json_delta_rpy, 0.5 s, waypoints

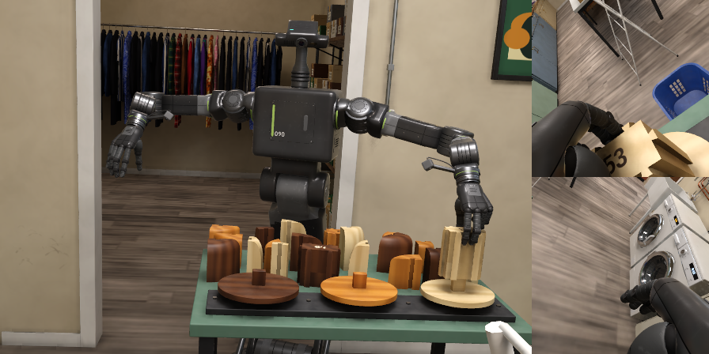R 424 -418 262, 0 0 -100, 100 1 0, 96, tips 15 -12 123, 21 106 124, 4 106 125, -13 107 122, -28 104 102. L 488 579 202, -1 1 -100, -95 -33 1, 39, tips 16 -16 124, 24 -70 126, 6 -70 125, -10 -43 56, -22 -41 51. Base. Camera 2021 497 623, -94 -28 -20, -29 95 5

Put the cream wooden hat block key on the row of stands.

{"right": {"rotation": {"roll": 0.1, "pitch": -0.1, "yaw": 0.0}, "thumb": {"thumb_x": -0.1, "thumb_y": 0.1, "thumb_z": 0.0}, "index": {"index_x": 0.0, "index_y": -0.1, "index_z": 0.0}, "middle": {"middle_x": 0.0, "middle_y": -0.1, "middle_z": 0.0}, "ring": {"ring_x": 0.0, "ring_y": -0.1, "ring_z": 0.0}, "little": {"little_x": 0.0, "little_y": -0.1, "little_z": 0.1}}, "left": {"position": {"x": 0.4, "y": -0.1, "z": -8.6}, "grip": 0.25, "thumb": {"thumb_x": 4.0, "thumb_y": -43.3, "thumb_z": -16.1}, "index": {"index_x": -3.4, "index_y": 22.7, "index_z": -7.2}, "middle": {"middle_x": -0.9, "middle_y": 23.7, "middle_z": -10.0}, "ring": {"ring_x": -0.1, "ring_y": -0.2, "ring_z": -0.1}, "little": {"little_x": 0.7, "little_y": 0.8, "little_z": 0.4}}, "base": {"forward": -0.2, "left": -0.1, "turn_left": 0.0}}
